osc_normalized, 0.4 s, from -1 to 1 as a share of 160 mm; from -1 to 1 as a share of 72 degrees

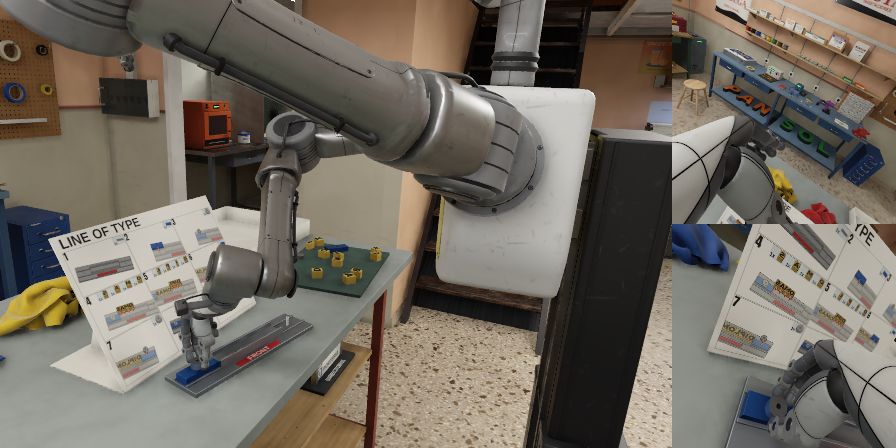R 540 112 45, 0 0 -100, 85 -53 -1, 21, tips 15 31 134, 26 69 136, 7 69 136, -11 44 67. L 583 102 588, 43 -70 -57, -80 -59 11, 104, tips 9 10 133, 25 -112 135, 6 -113 135, -11 -113 131. Base. Camera 58 791 542, 30 -91 -27, -94 -33 4

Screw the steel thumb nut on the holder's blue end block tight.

[0.005, -0.001, 0.001, 0.003, -0.001, -0.003, 0.65, 0.000, 0.002, -0.001, 0.007, 0.016, 0.003, 0.001, 0.012, 0.004, 0.000, 0.000, -0.009, 0.001, 0.000, 0.000, 0.000, 0.000, 0.000, -1.00, 0.000, 0.000, 0.000, 0.000, 0.000, 0.000, 0.000, 0.000, 0.000, 0.000, 0.000, 0.000, 0.000, 0.000, 0.000]
